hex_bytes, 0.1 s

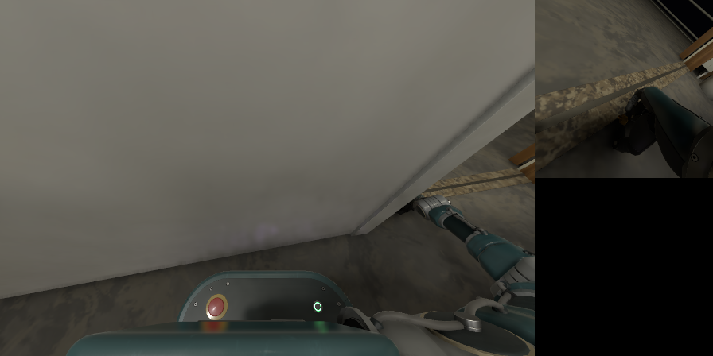R 599 726 363, -5 100 7, 73 -1 69, 19, tips 17 23 106, 17 70 107, 6 44 74, -10 40 66, -22 39 60. Base. Head 0 54. Camera 726, 0 81 59, 100 0 0

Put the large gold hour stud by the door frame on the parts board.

800800800800800800CE4800800800800800800800800800800800800800800800800800800800800
